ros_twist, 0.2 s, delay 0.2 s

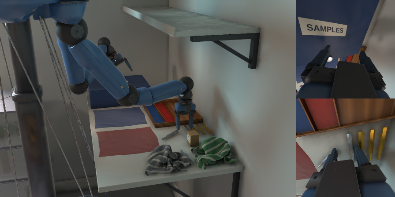R 597 -79 29, 0 0 -100, 100 -7 0, 57. L 410 433 184, 50 -3 -87, 87 -6 50, 94. Base. Camera 9 -1374 709, 28 90 -35, 95 -30 -1

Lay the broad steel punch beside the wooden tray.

right_twist: {linear: {x: 0.037, y: -0.005, z: 0.004}, angular: {x: 0.00, y: 0.00, z: 0.00}}
right_gripper: {position: 0.024}
left_twist: {linear: {x: 0.000, y: 0.000, z: 0.000}, angular: {x: 0.00, y: 0.00, z: 0.00}}
left_gripper: {position: 0.094}
cmd_vel: {linear: {x: 0.000, y: 0.000}, angular: {z: 0.00}}
